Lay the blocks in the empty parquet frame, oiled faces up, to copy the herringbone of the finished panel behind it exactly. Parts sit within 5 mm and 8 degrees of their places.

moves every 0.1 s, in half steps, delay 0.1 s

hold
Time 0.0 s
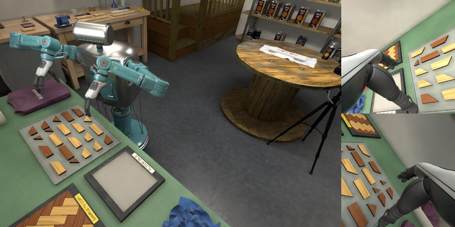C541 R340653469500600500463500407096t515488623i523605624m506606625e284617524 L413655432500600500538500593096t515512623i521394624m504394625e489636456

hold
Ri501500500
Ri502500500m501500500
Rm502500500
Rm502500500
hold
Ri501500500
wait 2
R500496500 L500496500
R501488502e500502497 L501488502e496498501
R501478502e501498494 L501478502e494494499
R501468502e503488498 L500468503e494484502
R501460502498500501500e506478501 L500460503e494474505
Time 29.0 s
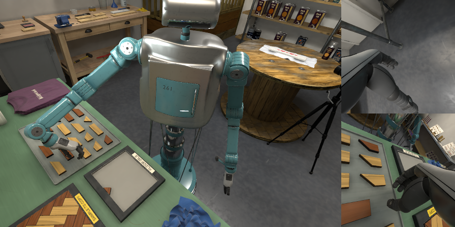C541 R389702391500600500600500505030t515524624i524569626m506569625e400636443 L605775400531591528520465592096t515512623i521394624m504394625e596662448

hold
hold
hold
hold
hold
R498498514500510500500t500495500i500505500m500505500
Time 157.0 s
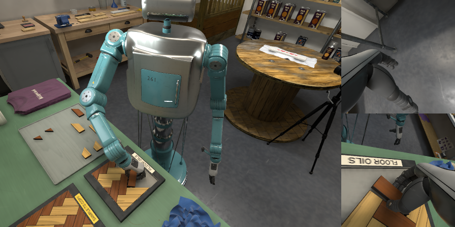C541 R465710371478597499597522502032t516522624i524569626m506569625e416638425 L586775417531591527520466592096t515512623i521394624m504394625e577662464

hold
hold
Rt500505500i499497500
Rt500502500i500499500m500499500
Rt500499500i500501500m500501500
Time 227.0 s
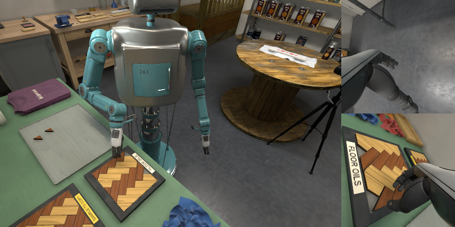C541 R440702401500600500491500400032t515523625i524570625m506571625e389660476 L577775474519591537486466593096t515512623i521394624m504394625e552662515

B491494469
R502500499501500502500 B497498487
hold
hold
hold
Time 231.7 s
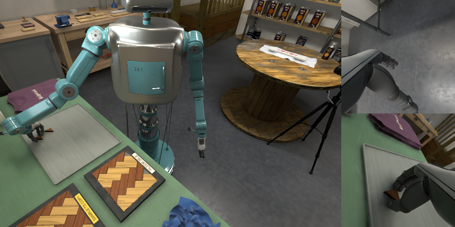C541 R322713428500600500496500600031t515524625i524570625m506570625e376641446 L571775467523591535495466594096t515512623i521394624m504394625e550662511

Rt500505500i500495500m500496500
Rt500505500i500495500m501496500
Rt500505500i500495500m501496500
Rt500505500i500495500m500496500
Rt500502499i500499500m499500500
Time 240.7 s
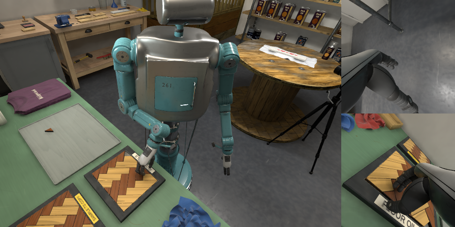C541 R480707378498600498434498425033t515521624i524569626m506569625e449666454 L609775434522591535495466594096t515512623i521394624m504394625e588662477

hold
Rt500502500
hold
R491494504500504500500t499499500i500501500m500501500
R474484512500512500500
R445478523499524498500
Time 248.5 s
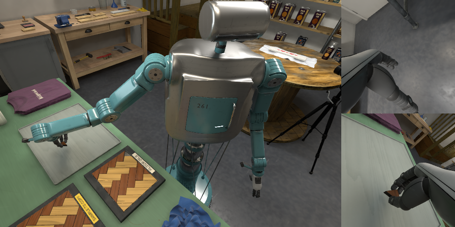C541 R367701409500600500497500600014t515532624i524560626m506562625e434644413 L646775398522591535496465594096t515512623i521394624m504394625e625662442

hold
hold
hold
hold
R513500501500490500500
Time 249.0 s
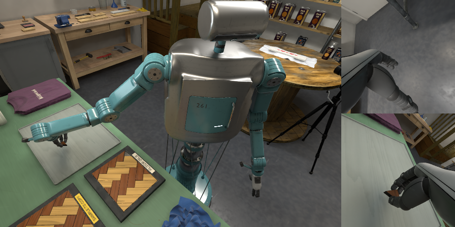C541 R367701410500600500497500600014t515532624i524560626m506562625e434644414 L646775399523591535496466594096t515512623i521394624m504394625e625662442

R530500498500476500500
R554502495500458500500
R571502495500442500500
R586502496499432498500
R594500496499426498500e584526607
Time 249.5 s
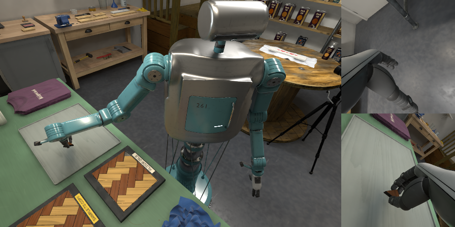C541 R377701409499600500469500595014t515532624i524560626m506562625e446654426 L646775399523591535496466594096t515512623i521394624m504394625e625662442

R595500495500424500500e577506612
R594502493500422500500e567488612
R594502493499422498500e543460620
R594500493500424497500e514432624
R595502495500424497500e507424611
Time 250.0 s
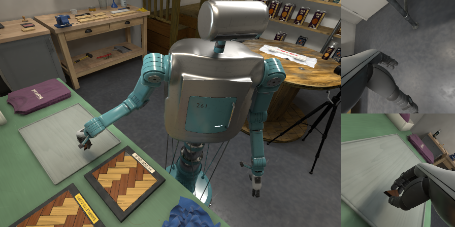C541 R402701407499600500415499553014t515532624i524560626m506562625e464653455 L646775398523591534496466594096t515512623i521394624m504394625e625662442

R595504495499424498500e516426593
R597502493499422498500e519428580
R597500493499422498500e512424568
R595502495499424498500e501424556
R594502493499424498500
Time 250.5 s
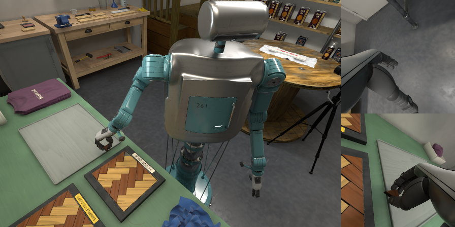C541 R427701406499600501401499486014t515532624i524560626m506562625e468634479 L646775399523591535496466594096t515512623i521394624m504394625e625662442

R590508494500426497500
R581514495500434497500e518466524
R562522497499450498500e528488514
R542524499499466498500e515496507
R522518499499482498500
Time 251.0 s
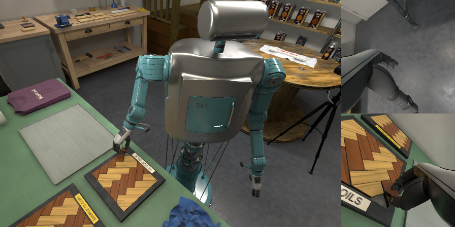C541 R447703404500600500424500435014t515532624i524560626m506562625e470623486 L646775398523591534496466594096t515512623i521394624m504394625e625662442

hold
hold
Rt501505499i499495498
R500502500
R501510502
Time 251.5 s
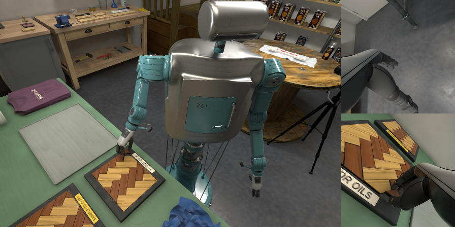C541 R451706404500600500432500427014t515532624i524560626m506562625e471623487 L646775399523591534496466594096t515512623i521394624m504394625e625662442

R503516500
R503516500498500501500
R500512500
R500506500500500503500
R500502500498500504500
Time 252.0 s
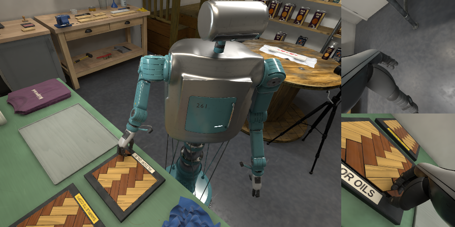C541 R452709404500600499432499427014t515531624i524559625m506561625e473624486 L646775399523591534496466594096t515512623i521394624m504394625e625662442

R501502502494500505500i499497500
R501502502490500507500
hold
hold
hold
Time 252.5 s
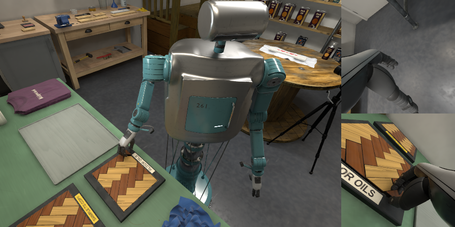C541 R452709404495600494432492427014t515531624i524559626m506561625e479625487 L646775399523591534496466594096t515512623i521394624m504394625e625662442

Rt500503499i500499499m500499499
Rt500501500i500501500m500500501
Rt500499500i500501500m500501500
Rt500498500i500502500m500502500
Rt500498500i500503500m500503500
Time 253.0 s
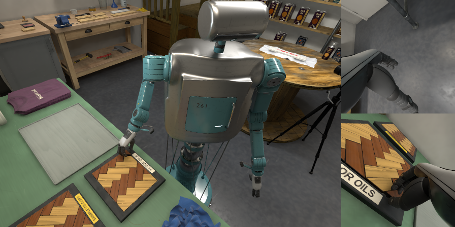C541 R452709404495600494432492427016t515530625i524560626m506562626e479625487 L646775399523591534496466594096t515512623i521394624m504394625e625662442

Rt500497500i500504500m500503500
Rt500493500i500510500m500506500
Rt500493500
Rt500493500i500504500m500503500
hold
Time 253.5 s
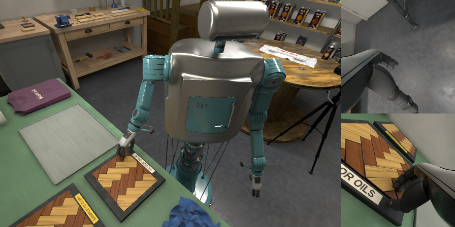C541 R452709404495600494432492427029t515525624i524569626m506568625e479625487 L646775399523591534496466594096t515512623i521394624m504394625e625662442

R500494500503500498500
R499480498510500493500
R499478498510500490500t500502500
R499488498t500504500
hold
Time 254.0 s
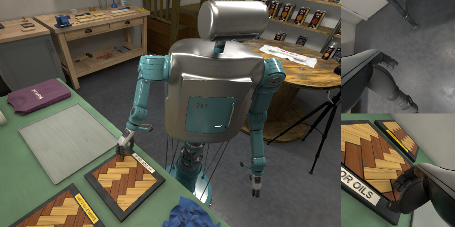C541 R452706404500600500432500427033t515522624i524569626m506569625e472623487 L646775399523591535496466594096t515512623i521394624m504394625e625662442

hold
hold
R490486510e548500507
R477472522e585498512
R458466541e600496508
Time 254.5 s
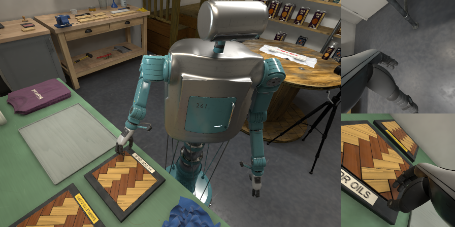C541 R450704406500600500432500427030t515524624i524569626m506569625e475623487 L646775398523591535496466594096t515512623i521394624m504394625e625662442

R442468553501500502500e587496503
R430462564e567494500
R426452569e544492500
R430448566e526492501
R437454559e508494501
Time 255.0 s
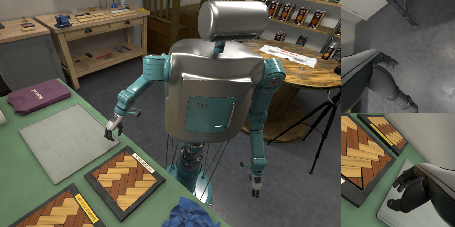C541 R433693421500600500432500427030t515524624i524569626m506569625e494621489 L646775398523591534496466594096t515512623i521394624m504394625e625662442

R453466544e501496502
R468478531e498498501
R483488515e497500500
Re499502498
hold
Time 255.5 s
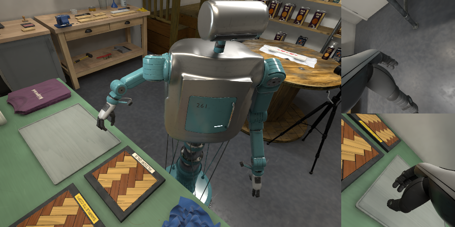C541 R424686430500600500432500427030t515524624i524569626m506569625e495619490 L646775399523591535496466594096t515512623i521394624m504394625e625662442

hold
hold
hold
hold
hold
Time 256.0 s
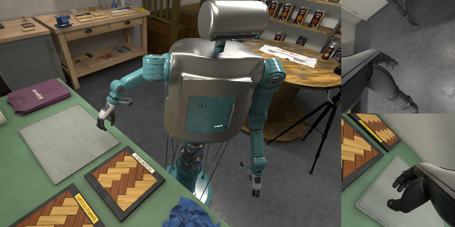C541 R424686430500600500432500427030t515524624i524569626m506569625e495620489 L646775399523591535496466594096t515512623i521394624m504394625e625662442

hold
hold
hold
hold
hold
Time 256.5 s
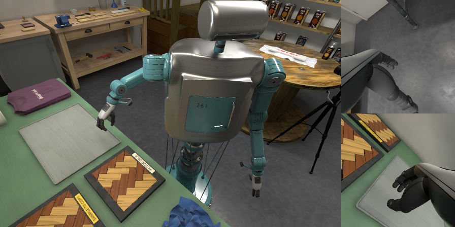C541 R424686430500600500432500427030t515524624i524569626m506569625e495620489 L646775399523591534496466594096t515512623i521394624m504394625e625662442

done
